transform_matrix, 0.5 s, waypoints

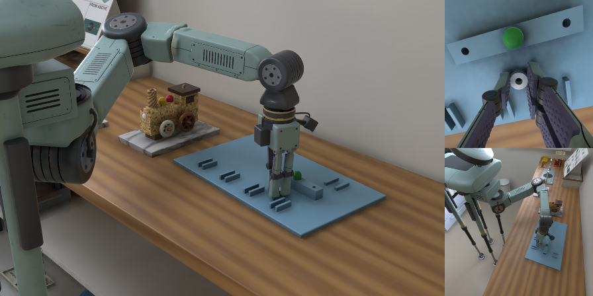R 638 -123 30, 0 0 -100, -25 -97 0, 20. Base. Camera -169 -967 632, 56 72 -41, 79 -62 1
matrix: 0.967 -0.255 0.005 0.638 -0.255 -0.967 -0.002 -0.123 0.005 0.001 -1.000 0.030; gripper: 0.020
base: 0.000 0.000 0.000

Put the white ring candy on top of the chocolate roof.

matrix: 0.967 -0.255 0.005 0.638 -0.255 -0.967 -0.002 -0.119 0.006 0.000 -1.000 0.083; gripper: 0.017
